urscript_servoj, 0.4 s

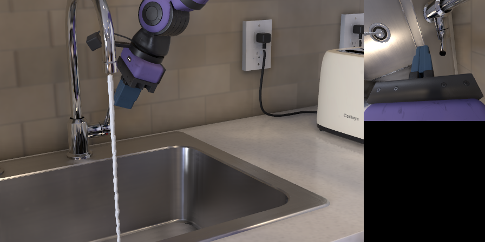R joints -5 45 23 91 -11 21 -59, 929 223 1037, 34 33 -88, 94 -12 32, 0. Camera -30 642 1271, 84 -48 -26, -50 -87 -2
servoj([-0.0870, 0.7875, 0.3966, 1.5913, -0.1978, 0.3584, -1.0299])
rq_move(255)

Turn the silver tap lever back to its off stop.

servoj([-0.0815, 0.8640, 0.4101, 1.4237, -0.2042, 0.4553, -1.0608])
